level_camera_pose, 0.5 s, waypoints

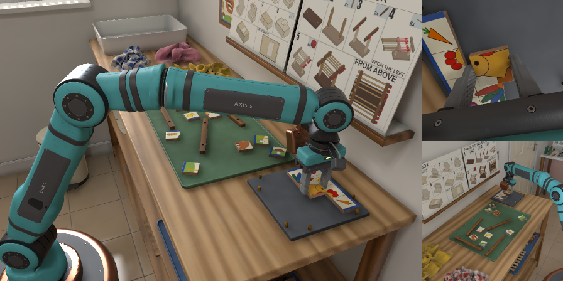R 265 590 690, 0 100 0, -93 0 -36, 48. Camera 646, 0 55 84, 100 0 0
R566648422500600500407500464048

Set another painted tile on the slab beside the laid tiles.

R567650421500600500407500464046
